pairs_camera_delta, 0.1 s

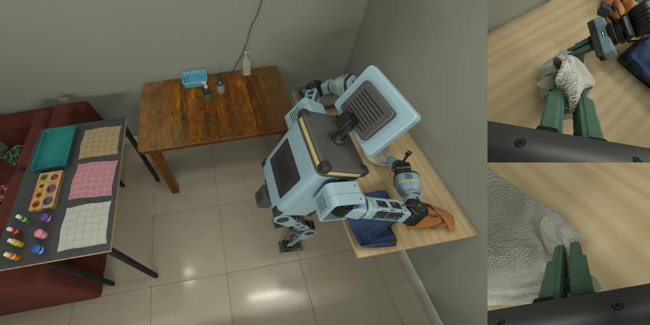R 919 -13 1562, 33 -23 92, 92 31 -25, 5. L 777 -265 1453, 55 78 29, -68 62 -38, 11. Base. Camera 2207, -4 -55 -83

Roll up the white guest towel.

R: position x=+1 y=-10 z=-15 rotation rx=+0.0 ry=-0.3 rz=-0.4 grip=-1 | L: position x=-8 y=-7 z=+12 rotation rx=+0.0 ry=+0.3 rz=+0.4 grip=-5 | base forward=+0 left=+0 turn_left=+0.0
